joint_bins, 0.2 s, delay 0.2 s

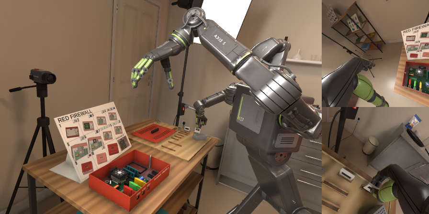R joints 87 131 -120 124 46 -88 138, 41 -589 60, 1 1 -100, -70 -71 -2, 2, tips 15 39 123, 23 57 125, 6 57 125, -10 40 60, -21 40 55. L joints 111 23 -69 72 71 -98 44, 577 120 479, 0 0 -100, -100 0 0, 96, tips 15 12 123, 21 -106 124, 4 -106 125, -13 -107 122, -28 -104 102. Torso joints 442. Base. Camera 708 723 568, -25 -93 -25, -97 23 11

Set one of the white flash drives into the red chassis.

126 130 135 130 131 125 125 0 128 127 128 128 128 128 128 128 128 128 128 128 128 128 127 128 128 128 128 128 128 128 255 128 128 128 128 128 128 128 128 128 128 128 128 128 128 128 128 128 128 128
